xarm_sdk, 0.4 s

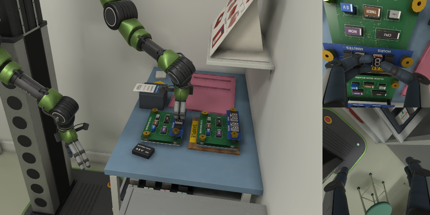R 148 -205 721, 26 -13 -96, 70 -65 28, 126, tips 0 -75 146, 12 74 147, -12 74 147. L 527 -45 865, 0 0 -100, 1 100 0, 15, tips 0 17 127, 12 -15 130, -12 -15 130. Base. Camera 600 -1062 1503, -13 85 -51, 99 15 2
right.set_servo_cartesian([147.9, -205.5, 721.5, 163.9, -4.3, 48.4])
right.set_gripper_position(850)
right.move_thumb(0.0, -74.9, 145.6)
right.move_index(11.5, 73.7, 146.7)
right.move_middle(-11.5, 73.7, 146.7)
left.set_servo_cartesian([526.9, -45.1, 865.1, 179.8, 0.1, 179.3])
left.set_gripper_position(102)
left.move_thumb(0.0, 16.8, 127.1)
left.move_index(11.5, -15.2, 129.9)
left.move_middle(-11.5, -15.5, 129.8)
base.move(0.0, 0.0, 0.0)

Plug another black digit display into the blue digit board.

right.set_servo_cartesian([147.1, -205.5, 721.5, 163.8, -4.4, 48.4])
right.move_index(11.5, 73.6, 146.7)
right.move_middle(-11.5, 73.6, 146.7)
left.set_servo_cartesian([525.1, 37.7, 885.8, 179.8, 0.1, 189.5])
left.set_gripper_position(173)
left.move_thumb(0.0, 21.7, 129.3)
left.move_index(11.5, -21.2, 130.9)
left.move_middle(-11.5, -21.4, 130.8)
base.move(-0.1, 0.0, 0.0)
